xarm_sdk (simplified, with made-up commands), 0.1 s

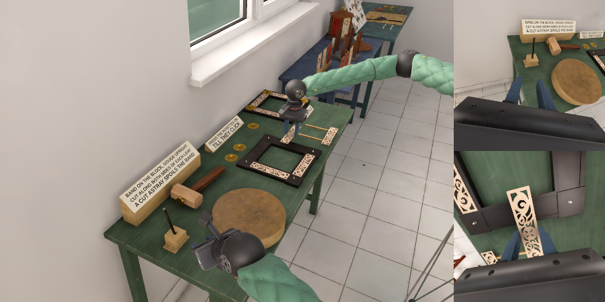R 815 -316 840, -1 0 -100, 100 -1 -1, 36. L 728 528 994, 71 -34 -61, -43 -90 0, 30. Base. Camera 375 1006 1688, 42 -71 -57, -86 -50 -1
right.set_servo_cartesian([815.3, -316.1, 840.1, -179.5, -0.1, 89.5])
right.set_gripper_position(280)
left.set_servo_cartesian([728.1, 528.0, 993.8, 179.7, -52.1, -25.1])
left.set_gripper_position(230)
base.move(0.0, 0.0, 0.0)

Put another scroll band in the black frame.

right.set_servo_cartesian([848.6, -264.9, 840.6, -180.0, -0.1, 89.0])
right.set_gripper_position(257)
left.set_servo_cartesian([728.1, 527.9, 993.7, 179.7, -52.2, -25.1])
base.move(0.0, 0.1, 0.0)
